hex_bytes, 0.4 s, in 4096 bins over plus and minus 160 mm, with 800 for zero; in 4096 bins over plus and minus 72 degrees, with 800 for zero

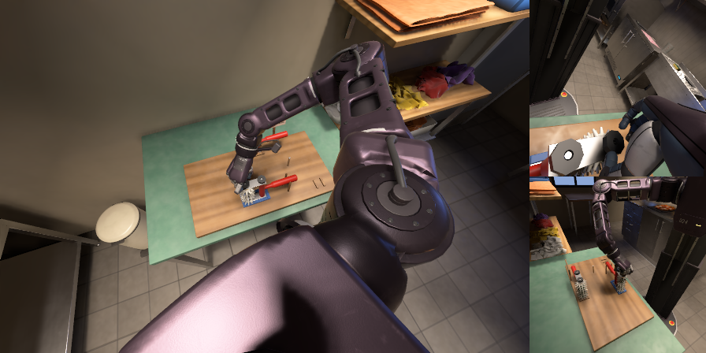R -66 554 270, 0 100 1, -46 1 -89, 20, tips 14 16 90, 14 62 91, 6 36 62, -8 34 54, -18 32 49. Base. Head -39 62. Camera 712, 0 88 47, 100 0 0

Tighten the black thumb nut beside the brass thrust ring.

8088007EC7F37FE340BF4800800800800800800800800800800800800800800800800800800800800
